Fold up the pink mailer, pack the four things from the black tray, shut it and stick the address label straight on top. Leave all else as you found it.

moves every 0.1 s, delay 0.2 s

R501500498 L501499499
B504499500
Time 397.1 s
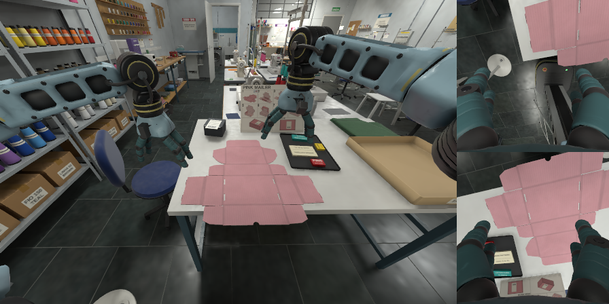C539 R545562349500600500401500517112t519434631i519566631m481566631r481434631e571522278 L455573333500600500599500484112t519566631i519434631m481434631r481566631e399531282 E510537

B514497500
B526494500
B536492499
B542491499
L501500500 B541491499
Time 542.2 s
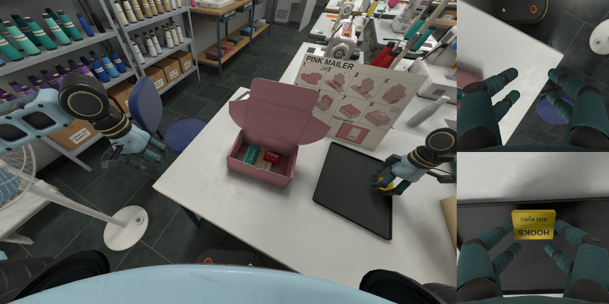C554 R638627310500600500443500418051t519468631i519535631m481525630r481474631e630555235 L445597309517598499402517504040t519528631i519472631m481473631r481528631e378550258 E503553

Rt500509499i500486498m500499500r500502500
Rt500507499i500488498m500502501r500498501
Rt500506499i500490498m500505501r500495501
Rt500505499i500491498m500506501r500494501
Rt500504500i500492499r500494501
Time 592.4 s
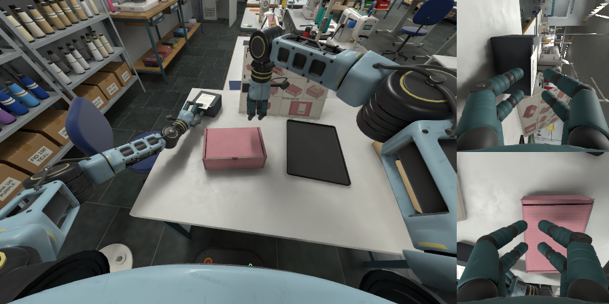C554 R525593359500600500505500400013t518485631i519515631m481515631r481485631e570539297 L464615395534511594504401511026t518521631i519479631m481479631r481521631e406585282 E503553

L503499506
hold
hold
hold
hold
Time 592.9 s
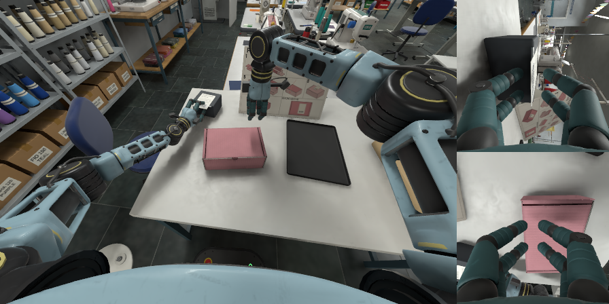C554 R525593359500600500505500400013t518485631i519515631m481515631r481485631e570539297 L466616400533511594504401510026t518521631i519479631m481479631r481521631e411587285 E503553

Lt500495500i500506500m500506500r500494500
hold
Lt500495500
Lt500495500i500506500m500506500r500494500
Lt500495500i500506500m500506500r500494500
Lt500495500i500506500m500506500r500494500
Lt500495500i500506500m500506500r500494500
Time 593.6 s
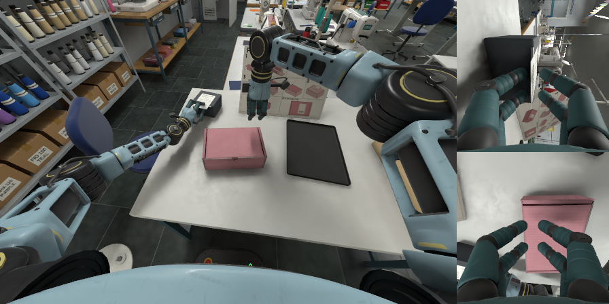C554 R525593359500600500505500400013t518485631i519515631m481515631r481485631e570539297 L466616400533511594504401510015t518516631i519485631m481484631r481516631e411587285 E503553

Lt500495500i500506500m500506500r500494500
Lt500495500i500505500m500506500r500494500
Lt500495500
Lt500495497i500510495m500510495r500490495
Lt500484490i500526483m500526483r500474483
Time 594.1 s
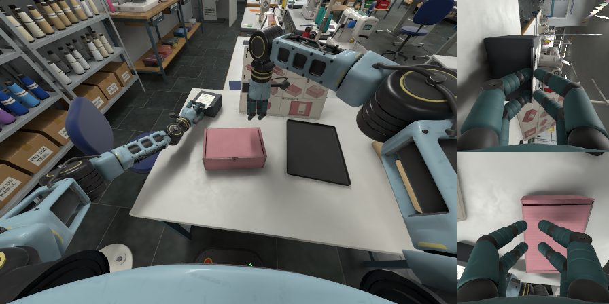C554 R525593359500600500505500400013t518485631i519515631m481515631r481485631e570539297 L466616400533511594504401510000t518509631i519493631m481492632r481508632e411587285 E503553

Lt500476482i500538468m500538468r500462468
Lt500474482i500539466m500539466r500460465
hold
hold
L500497497
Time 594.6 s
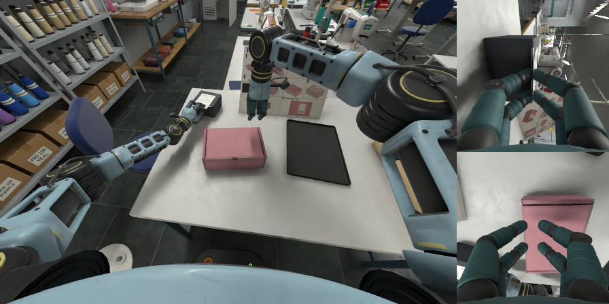C554 R525593359500600500505500400013t518485631i519515631m481515631r481485631e570539297 L466616400533511594504401510000t518505629i519496630m481495630r481505631e411587285 E503553

L500493497t500476484
L500487497
L500481497
L500471498
L500461500
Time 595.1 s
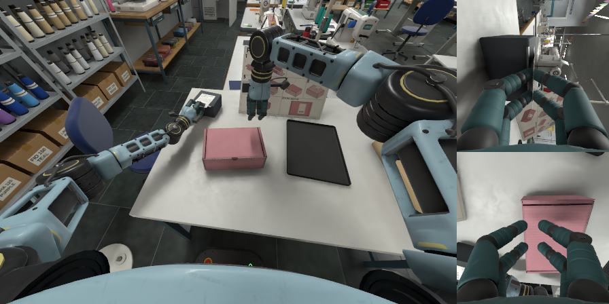C554 R525593359500600500505500400013t518485631i519515631m481515631r481485631e570539297 L466614400533511594504401510000t518505629i519496630m481495631r481505631e410586285 E503553

L501452500500500500500
L501445499
L501452498
L500469498
hold
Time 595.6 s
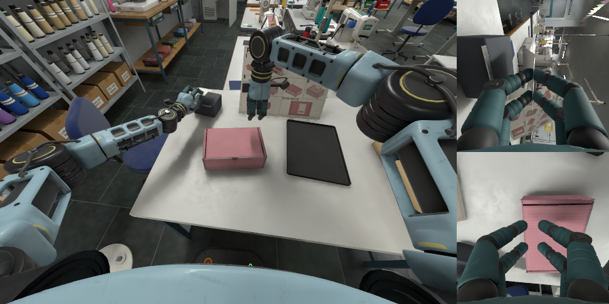C554 R525593359500600500505500400013t518485631i519515631m481515631r481485631e570539297 L466596400533510594504401510000t518505629i519496630m481495631r481505631e404575287 E503553

hold
hold
hold
L504498476499495500500
L507497452498491500500
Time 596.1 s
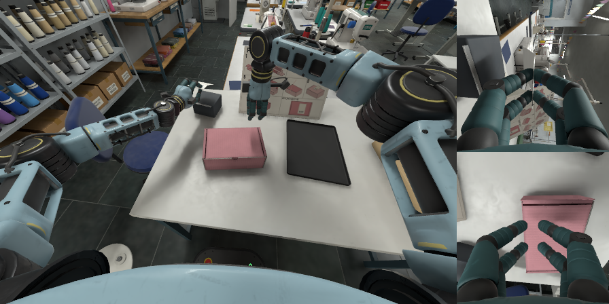C554 R525593359500600500505500400013t518485631i519515631m481515631r481485631e570539297 L466591400533511594504401510000t518505629i519496630m481495631r481505631e403569288 E503553

L509497433497487501500e481492486
L510498427496486501500e483493487
L510499427496486501500
L510499428496486501500
L511499428496486501500
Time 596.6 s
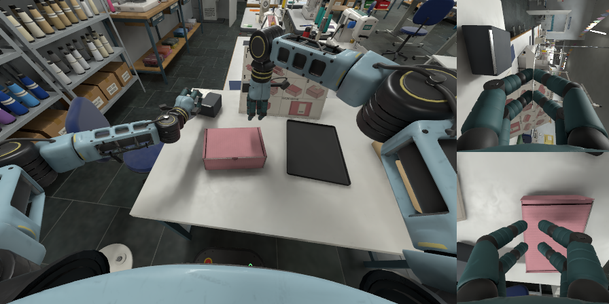C554 R525593359500600500505500400013t518485631i519515631m481515631r481485631e570539297 L468590379519514597502401514000t518505629i519496630m481495631r481505631e397567283 E503553

L513498428495486501500
L523499432494487501500
L535500440491489501500
L550503454489492500500
L561505467487495500500e569515536
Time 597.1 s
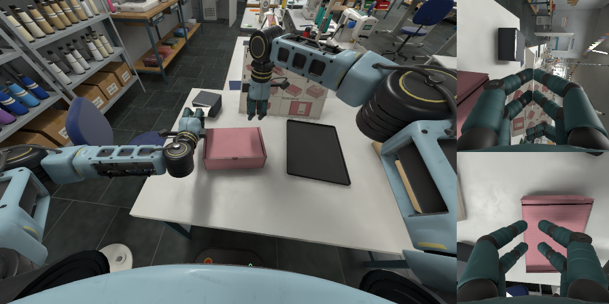C554 R525593359500600500505500400013t518485631i519515631m481515631r481485631e570539297 L473590353502520598500402520000t518505629i519496630m481495631r481505631e398570284 E503553

L568506477485497500500
L567505482485499500500
L548503487
hold
L508500496t501477485m500538466r500461465
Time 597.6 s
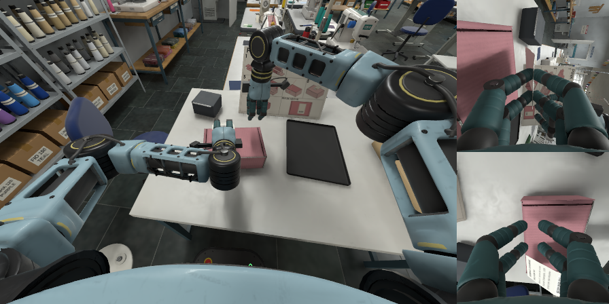C554 R525593359500600500505500400013t518485631i519515631m481515631r481485631e570539297 L499592339495540592498408540000t518505629i519496630m481495631r481505631e424576297 E503553

hold
hold
hold
hold
hold
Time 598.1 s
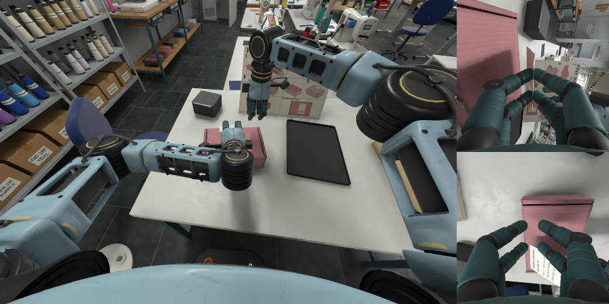C554 R525593359500600500505500400013t518485631i519515631m481515631r481485631e570539297 L503593337495542591498409542000t519505629i519496630m481495630r481505631e431577299 E503553

L499500499
hold
L499500499
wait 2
R488502498501500500500 L500508498
R477504498502500500500 L501516497499499500500
R468506497 L501521496
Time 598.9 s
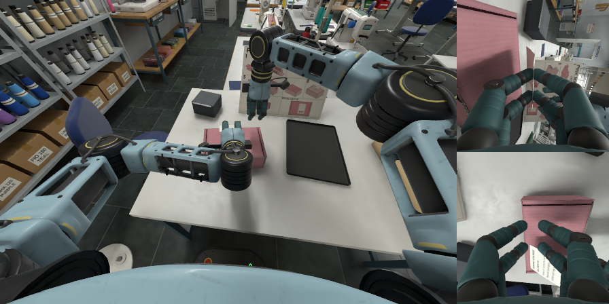C554 R525593359500600500505500400013t518485631i519515631m481515631r481485631e570539297 L503593338495542591498409542000t519505629i519496630m481495630r481505631e431577298 E503553

R465507497502500500500 L500521495
R465508497503500500500e473502501 L500519493
R466510497 L500518492
R470514497503499500500 L501516492
R474518497 L501515492
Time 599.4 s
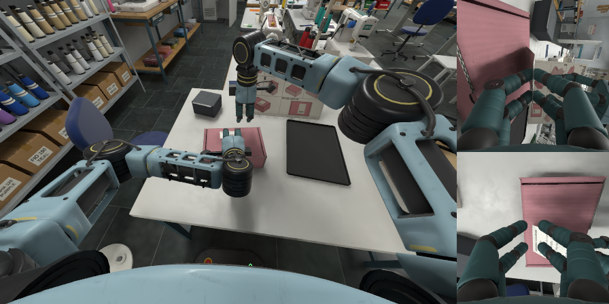C554 R513596359500600502505502400013t518485631i519515631m481515631r481485631e562541298 L503601336494543590497410543000t519505629i519496630m481495630r481505631e431580297 E503553

R482524497 L501513493
R489528497501500501500 L501511494
R495528498 L500507496
R499526498 Lt500477486m500539465
R500523498
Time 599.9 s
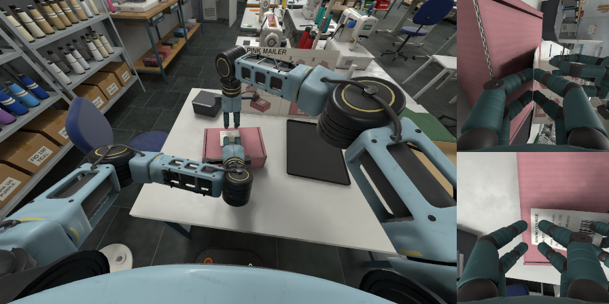C554 R503604358500600504506504400013t518485631i519515631m481515631r481485631e554545298 L504607334495543590497409542000t519505629i519496630m481495630r481505631e432583296 E503553

R501520498
R500514498
hold
Rm500502501
hold
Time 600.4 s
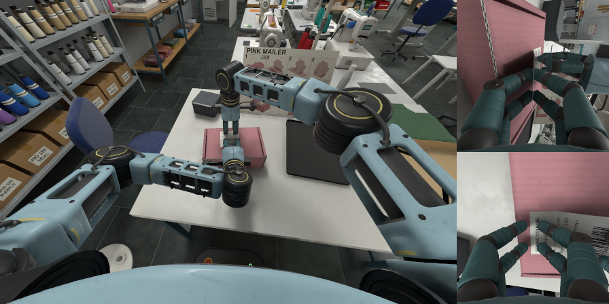C554 R502611358499600505506505400013t518485631i519514630m481513630r481485631e554549299 L503608334495542590497409542000t519505629i519496630m481495630r481505631e431584296 E503553

R501511500i500502502m500503502
hold
Ri500503502 Lt500488494i500522486m500523485r500477485
Rm500504502r500501500 L501498499t500499500i500499500m500501500r500501500
L501496499t500502500i500498500m500498500r500502500
Ri500504503m500505503 L501495499t500504500i500496500m500496500r500504500
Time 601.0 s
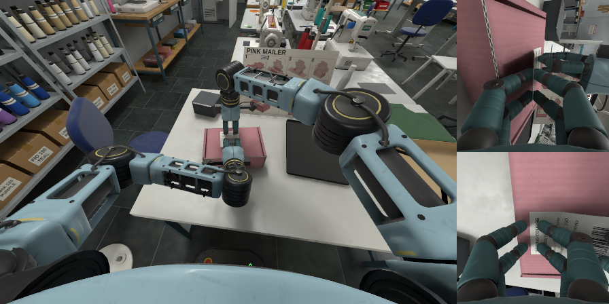C554 R502611359500600505506505400013t518485631i519514630m481513630r481485631e554549300 L503608334495543590497410542000t519506629i519496630m481495631r481505631e431584297 E503553

L501495499t500509500i500491500m500490500r500509500
Lt500510501i500490500m500490499
Ri500505503m500506503 L501497498t500506501i500493500m500491499
L501498497i500497500m500495498
Ri500506503m500507503 L501498495
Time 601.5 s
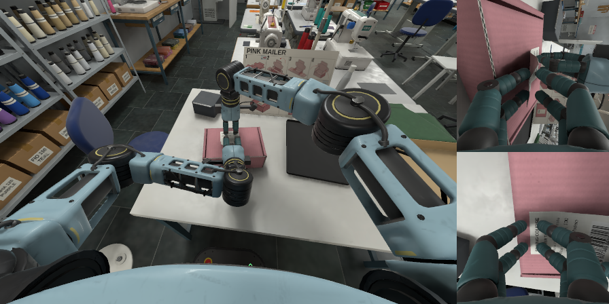C554 R503611359500600505506505400013t518484631i519513630m481513630r481485631e554549300 L504607334494542590497409542011t519514630i519487631m481485632r481513631e432583297 E503553

Rt501501500 L502498494m500501498
Rm500508503 L502498492500501500500m500503498
Ri500507504 L502498491m500504498
Rm500508503 L502497490m500505498
Rm500509503 L502497489m500506498
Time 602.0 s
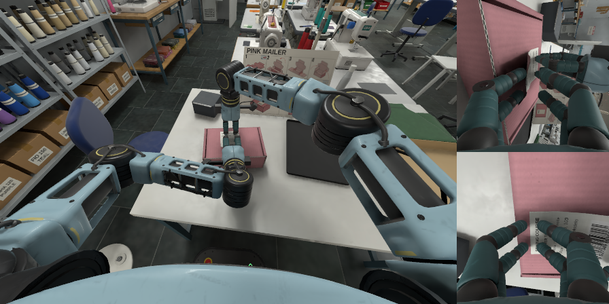C554 R503611358500600504506504400012t519485631i519514630m481513630r481485631e554549299 L503606333494542591497409542016t519516631i519484631m481479632r481516631e432583297 E503553

Rr500499500 L503497487m500506498
Rt499500500i500508503 L502498488m500503499
Ri500509504 L501499488m500501501
Ri500510504m500511504 L501498484
L508497479500502499500e507529484
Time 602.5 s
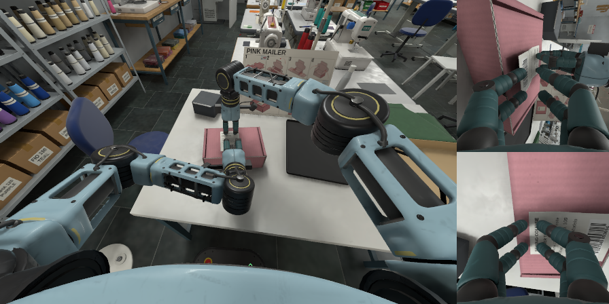C554 R503611359500600505505505400011t519485631i519512631m481513630r481485631e553549300 L504605329495542591498409542016t519516631i519484631m481484630r481516631e433584297 E503553

Rt500499500i500511504m500511504 L506496480e507567452
Rm500512504 L500498483500499500500e506573442
Ri500511504 L493499487e505552452
Ri500512504 L495499491e503525475
Rm500513504
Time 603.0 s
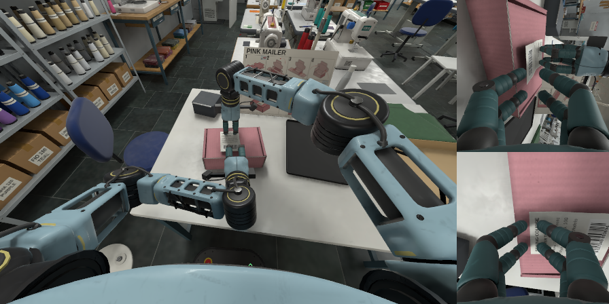C554 R503611359499600504505504400012t518485631i519513631m481513631r481485631e553549300 L506604321497543590497410543016t519516631i519484631m481484631r481516631e435600286 E503553

hold
Ri500513504
Rm500513504
Ri500513504m500514504
Ri500514504
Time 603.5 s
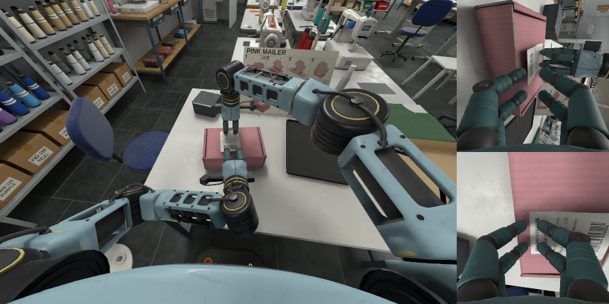C554 R503611359499600504505504400013t518485631i519513631m481514631r481485631e553549300 L505604319495542591497409542016t519516631i519484631m481484631r481516631e436606280 E503553

L500501501
Ri500514504
Ri500514504m500514504 L501501502
L501501501
Ri500515504
